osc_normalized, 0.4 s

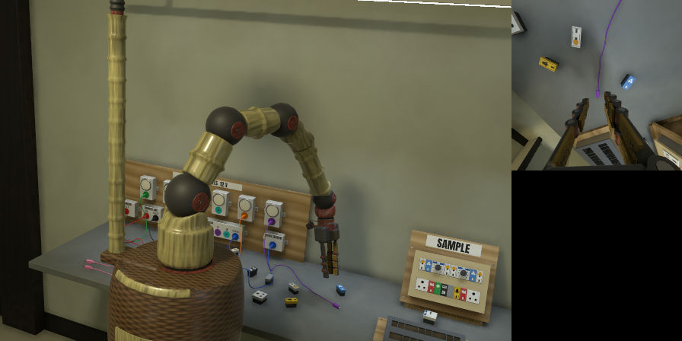R 568 -333 133, -11 -21 -97, 91 -40 -1, 33. Base. Camera -1087 -596 968, 91 32 -27, 35 -93 8

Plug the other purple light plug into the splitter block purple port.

[-0.079, -0.151, -0.267, -0.004, -0.001, -0.102, 0.50, 0.000, 0.000, 0.000]
